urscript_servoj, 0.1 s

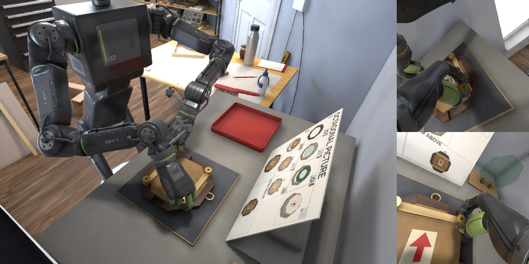R joints 44 25 -40 88 20 -81 42, 599 -182 52, 0 0 -100, 99 -12 0, 16, tips 16 32 124, 24 64 126, 6 62 125, -10 40 59, -21 40 54. L joints 73 21 -90 93 83 -49 -16, 435 -62 53, 0 0 -100, -10 100 0, 17, tips 15 -31 124, 24 -62 125, 6 -64 125, -10 -41 59, -21 -40 53. Torso joints 462. Base. Camera 876 -457 632, -50 59 -64, 75 67 4
servoj([0.7712, 0.4307, -0.6976, 1.5306, 0.3574, -1.4115, 0.7251]) # right
rq_move(213) # right
set_thumb([0.016, 0.032, 0.124]) # right
set_index([0.024, 0.064, 0.126]) # right
set_middle([0.006, 0.062, 0.125]) # right
set_ring([-0.010, 0.040, 0.059]) # right
set_little([-0.021, 0.040, 0.054]) # right
servoj([1.2736, 0.3681, -1.5686, 1.6178, 1.4489, -0.8537, -0.2793]) # left
rq_move(211) # left
set_thumb([0.015, -0.031, 0.124]) # left
set_index([0.024, -0.062, 0.125]) # left
set_middle([0.006, -0.064, 0.125]) # left
set_ring([-0.010, -0.041, 0.059]) # left
set_little([-0.021, -0.040, 0.053]) # left
set_torso([0.462])
set_base([0.000, 0.000, 0.0000])

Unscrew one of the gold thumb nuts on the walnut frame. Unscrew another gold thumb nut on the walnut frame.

servoj([0.7895, 0.5044, -0.7035, 1.5020, 0.6033, -1.2607, 0.4003]) # right
rq_move(252) # right
set_thumb([0.017, 0.050, 0.119]) # right
set_index([0.023, 0.052, 0.123]) # right
set_middle([0.005, 0.054, 0.122]) # right
set_ring([-0.010, 0.041, 0.057]) # right
set_little([-0.021, 0.041, 0.052]) # right
servoj([1.2508, 0.3914, -1.5776, 1.7534, 1.0635, -0.8802, 0.3153]) # left
rq_move(252) # left
set_thumb([0.017, -0.046, 0.119]) # left
set_index([0.023, -0.055, 0.123]) # left
set_middle([0.005, -0.056, 0.122]) # left
set_ring([-0.010, -0.041, 0.056]) # left
set_little([-0.021, -0.040, 0.052]) # left
set_base([0.000, 0.000, -0.0001])
